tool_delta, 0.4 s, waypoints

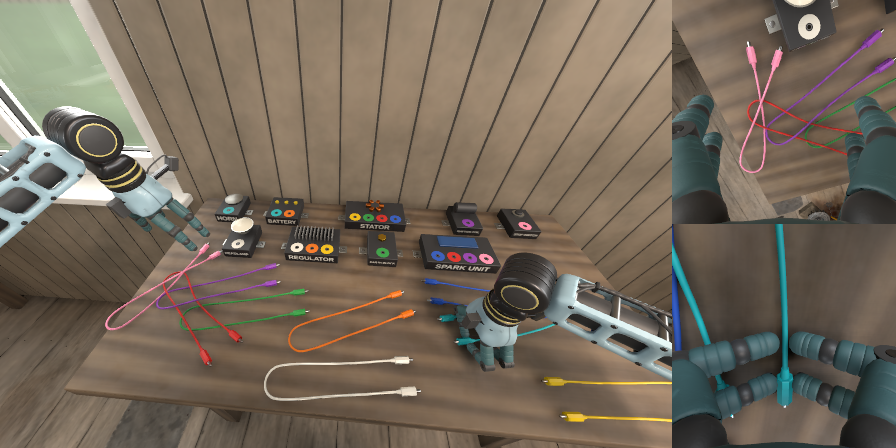R 287 537 220, 3 100 1, 9 1 -100, 6, tips 19 -11 109, 19 12 108, -19 14 107, -19 -13 108. L -339 367 384, 7 98 16, 91 0 -42, 112, tips 19 66 131, 19 -66 131, -19 -66 131, -19 66 131. Base. Camera 529, 0 68 74, 100 0 0

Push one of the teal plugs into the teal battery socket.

R501501504500501501494t500508500i500492500m500502502r500498502 L501500500500500500500i500500500m500500500 B500500500
